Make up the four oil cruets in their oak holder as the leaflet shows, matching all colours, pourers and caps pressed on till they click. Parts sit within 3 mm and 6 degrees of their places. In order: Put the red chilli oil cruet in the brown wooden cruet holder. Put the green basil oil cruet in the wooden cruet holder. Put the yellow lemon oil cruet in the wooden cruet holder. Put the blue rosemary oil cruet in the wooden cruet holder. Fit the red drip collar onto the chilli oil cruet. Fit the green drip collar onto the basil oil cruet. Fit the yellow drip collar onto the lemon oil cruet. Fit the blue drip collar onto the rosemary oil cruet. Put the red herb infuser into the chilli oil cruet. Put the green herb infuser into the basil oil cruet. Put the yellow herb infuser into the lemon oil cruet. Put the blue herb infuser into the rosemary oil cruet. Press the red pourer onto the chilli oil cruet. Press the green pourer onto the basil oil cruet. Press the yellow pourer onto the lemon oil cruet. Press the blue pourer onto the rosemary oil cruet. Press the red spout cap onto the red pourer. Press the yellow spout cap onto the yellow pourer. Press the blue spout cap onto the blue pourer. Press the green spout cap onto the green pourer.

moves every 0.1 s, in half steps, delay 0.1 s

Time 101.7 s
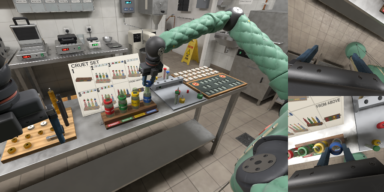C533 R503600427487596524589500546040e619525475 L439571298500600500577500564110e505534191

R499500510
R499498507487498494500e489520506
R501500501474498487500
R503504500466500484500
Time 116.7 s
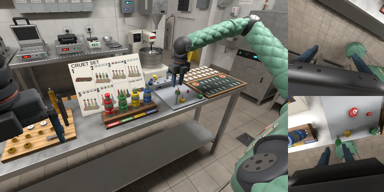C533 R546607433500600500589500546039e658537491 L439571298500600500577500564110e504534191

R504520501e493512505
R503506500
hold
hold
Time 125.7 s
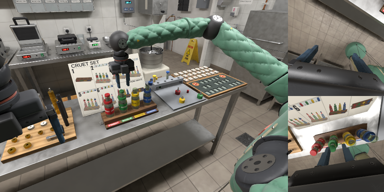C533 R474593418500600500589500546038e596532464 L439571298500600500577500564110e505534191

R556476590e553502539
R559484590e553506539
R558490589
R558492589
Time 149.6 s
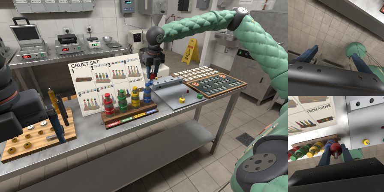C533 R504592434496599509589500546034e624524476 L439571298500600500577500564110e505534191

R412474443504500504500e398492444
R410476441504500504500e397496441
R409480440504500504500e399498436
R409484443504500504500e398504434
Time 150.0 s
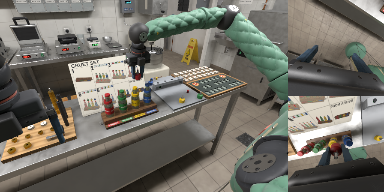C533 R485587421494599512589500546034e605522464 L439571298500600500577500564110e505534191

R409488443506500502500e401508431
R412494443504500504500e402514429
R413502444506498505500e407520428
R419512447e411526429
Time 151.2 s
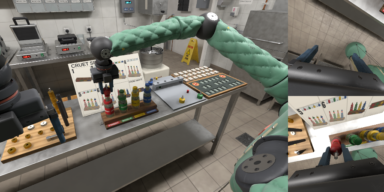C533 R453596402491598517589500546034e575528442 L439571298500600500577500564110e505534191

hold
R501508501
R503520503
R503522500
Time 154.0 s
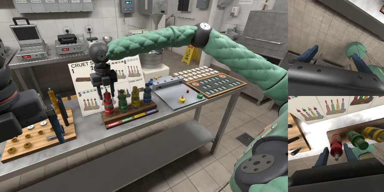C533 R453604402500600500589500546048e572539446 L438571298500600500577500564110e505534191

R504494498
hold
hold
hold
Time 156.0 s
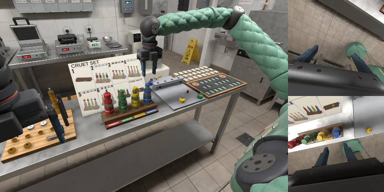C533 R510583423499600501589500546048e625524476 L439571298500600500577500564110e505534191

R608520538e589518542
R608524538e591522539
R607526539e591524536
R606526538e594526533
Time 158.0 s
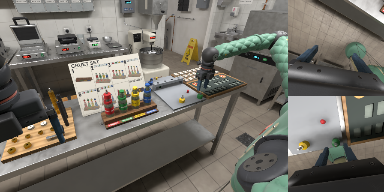C533 R590623453500600500589500546048e710557492 L439571298500600500577500564110e504535191

hold
hold
R504516498
R504534498
R504546498e491516508
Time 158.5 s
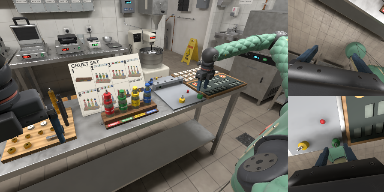C533 R590625453500600500589500546048e709559493 L439571298500600500577500564110e504535191

R503546500e486514506
R503544500e488516508
R503538500e489514506
R503524500e490510505
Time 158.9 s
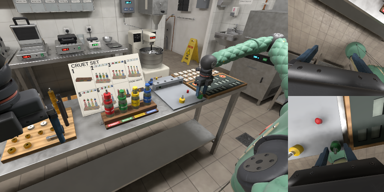C533 R590635453500600500589500546048e708562494 L439571298500600500577500564110e504535191

R503512500
hold
hold
R503498500500500500460
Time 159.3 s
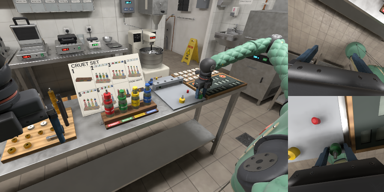C533 R590638453500600500589500546048e708562494 L439571298500600500577500564110e504534191

R503498500500500500460
R503498500500500500460
R501498499500500500460
R501498499500500500490
R503498500500500500490
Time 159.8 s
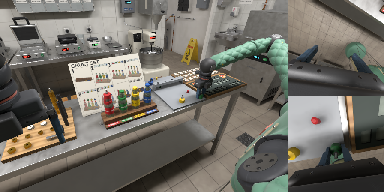C533 R590638453500600500589500546034e708562494 L439571298500600500577500564110e504534191

R503498500500500500490
hold
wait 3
R500484500
R496468499
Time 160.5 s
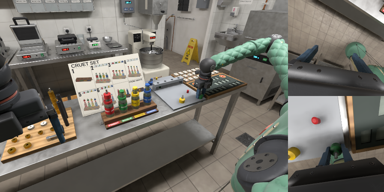C533 R590637453500600500589500546034e708562494 L439571298500600500577500564110e504534191

R477448490501500501500
R455434481
R432428474503500503500e419442503
R420434472503500503500
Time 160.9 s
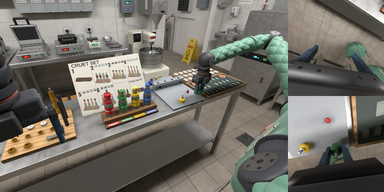C533 R581625450499600501589500546034e698554495 L439571298500600500577500564110e504535191

R415440470503500503500
R413444468503500503500e395452498
R410448466504500504500e392452492
R409450464504500504500e390456488
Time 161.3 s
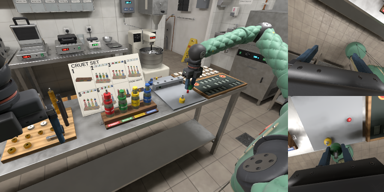C533 R562613443498600504589500546034e677543494 L439571298500600500577500564110e504534191

R406452464504500504500e393460485
R405452466e394462481
R405456466504500504500e392468477
R407460466e394472472
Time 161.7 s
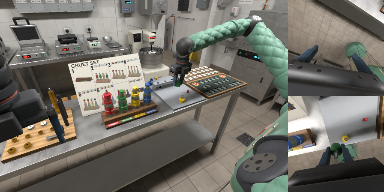C533 R541604436497600507589500546034e655534489 L439571298500600500577500564110e504534191

R406462464504500504500e392474468
R405462466504500504500e397476465
R405464466504500504500e396480461
R405466466506500502500e397484459
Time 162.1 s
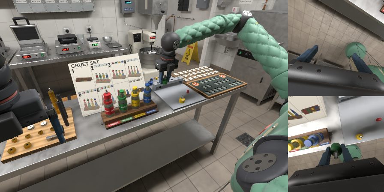C533 R520596428495599510589500546034e634528482 L439571298500600500577500564110e505534191

R403468465506498502500e398486455
R402470463504498504500e399490451
R400472462504500504500e399494448
R402476463504500504500e399498445
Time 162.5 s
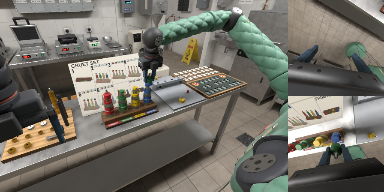C533 R499591421494599513589499546034e614525472 L439571298500600500577500564110e505534191

R403482465504500504500e402502442
R402488466504500504500e402508439
R410498468504500504500e410514444
R423510472504500504500e419520449
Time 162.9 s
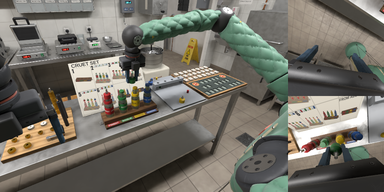C533 R478589413492598516589499546034e596525460 L439571298500600500577500564110e505534191

R449524482e440524465
R471532490
R490528496
R501518499
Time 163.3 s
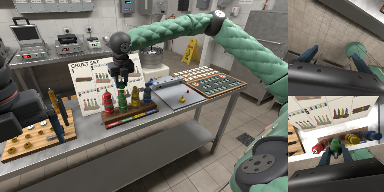C533 R470595411491598517589500546034e589528456 L439571298500600500577500564110e505534191

R503508500501500501500
hold
hold
hold
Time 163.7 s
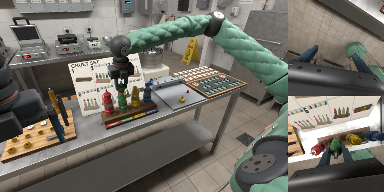C533 R469596410491598518589500546034e588528456 L439571298500600500577500564110e505534191

R504508501
R504518501
R504520498
R505516497
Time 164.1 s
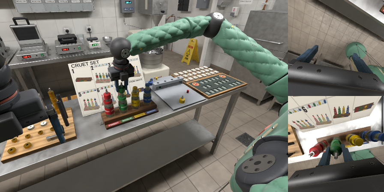C533 R470599410491598518589500546034e588530457 L439571298500600500577500564110e505534191

R503508500
R500502506497500500500
R500498506487500494500
R502498504475500489500
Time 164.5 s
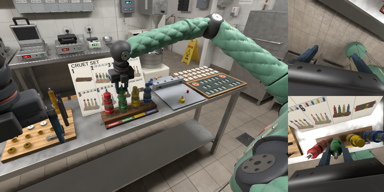C533 R469601411493599515589500546034e588532458 L439571298500600500577500564110e505534191

R503502500474500487500
R504502498481500491500
R504500496491500495500
hold
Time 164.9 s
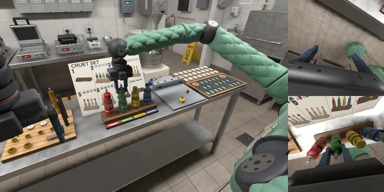C533 R469602411500600500589500546034e587539461 L439571298500600500577500564110e505534191

hold
hold
R503498503
R503500503
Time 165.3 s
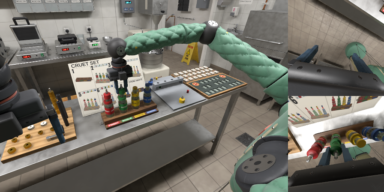C533 R470602411500600500589500546034e586539461 L439571298500600500577500564110e505534191

R503506500
R504514498
R504518498
R504520498
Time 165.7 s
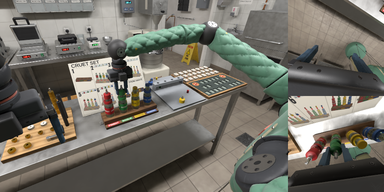C533 R470603411499600501589500546034e586540461 L439571298500600500577500564110e505534191

R503522500e486514495
R503520500499500499500
R503512500
R503502500499500499514
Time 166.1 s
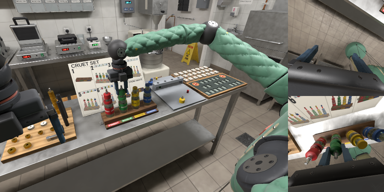C533 R470604411500600500589500546034e586540461 L439571298500600500577500564110e504534192

R504500498
hold
hold
hold
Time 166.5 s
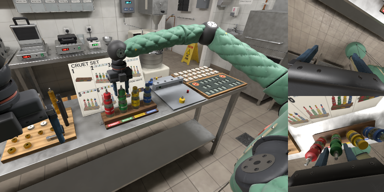C533 R470604411500600500589500546048e586540461 L438571298500600500577500564110e505534191

hold
hold
R501496501
hold
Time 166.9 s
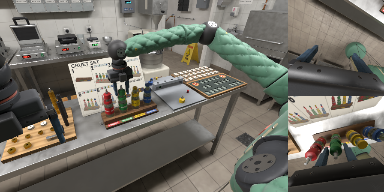C533 R470604411500600500589500546048e586540461 L439571298500600500577500564110e505534191

R503494500
R504482498
R504466498
R503446500
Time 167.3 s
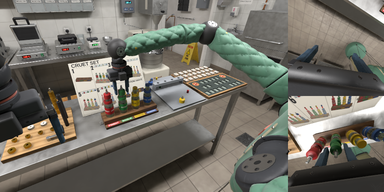C533 R470601411500600500589500546048e587539461 L439571298500600500577500564110e505534191

R506434500
R517436505e505474488
R533450511e517478502
R564468522e541486526
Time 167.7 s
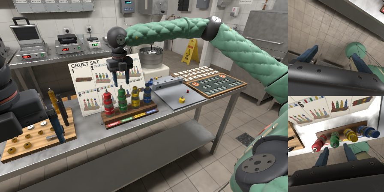C533 R473589412500600500589500546048e591532461 L439571298500600500577500564110e505534191

R591488530e562494545
R606502538e575500554
R608510538e580506555
R610518536e584508553
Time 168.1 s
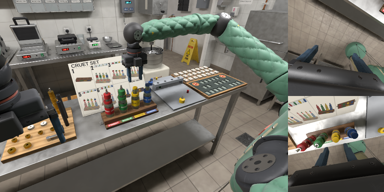C533 R493589419500600500589501546048e608531472 L439571298500600500577500564110e505534191

R610524533
R607526533
R605530535e583520545
R604532536e585520540
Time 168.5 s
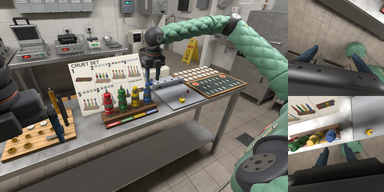C533 R515595426500600500589501546048e629533483 L439571298500600500577500564110e505534191

R605534535e586522536
R607538533e589528536
R601540534e585530530
R598546534e585532528
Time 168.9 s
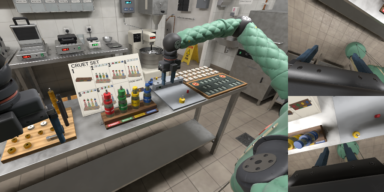C533 R536603434500600500589501546048e649538490 L439571298500600500577500564110e505534191

R597550533
R587552529
R577554525
R553552515
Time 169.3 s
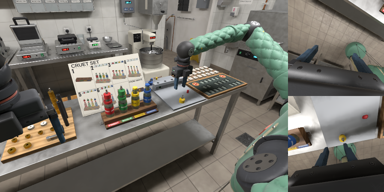C533 R554615440500600500589501546048e667546495 L439571298500600500577500564110e504535191

R532546509e515524508
R514534505
R506522500
hold
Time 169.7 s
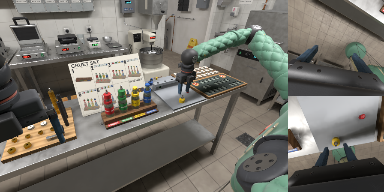C533 R558623441500600500589500546048e670550496 L439571298500600500577500564110e504535191

R503502500
hold
hold
R503514500
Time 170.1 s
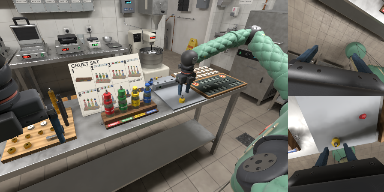C533 R558623441500600500589500546048e670550497 L439571298500600500577500564110e504534191

R503532500
R503544500
R501548501501500501500e483520507
R503544500e483516504
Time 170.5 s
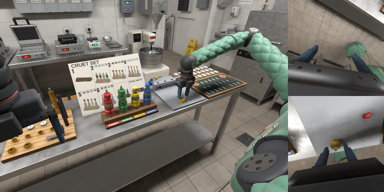C533 R558632441500600500589500546048e669554498 L439571298500600500577500564110e504534191

R503534500
R501524499
R501510499
R503504500
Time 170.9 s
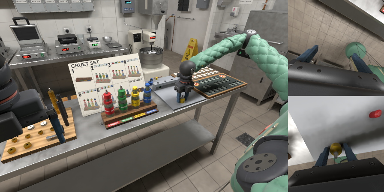C533 R558638441500600500589500546048e667556499 L439571298500600500577500564110e504535191

hold
hold
R503496500500500500460
R503496500500500500460
R503498500500500500460
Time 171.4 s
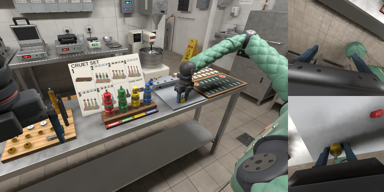C533 R558638441500600500589500546037e668556499 L439571298500600500577500564110e504535191

R503498500500500500490
R503498500500500500490
R503498500500500500490
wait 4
R501484499
R499466499
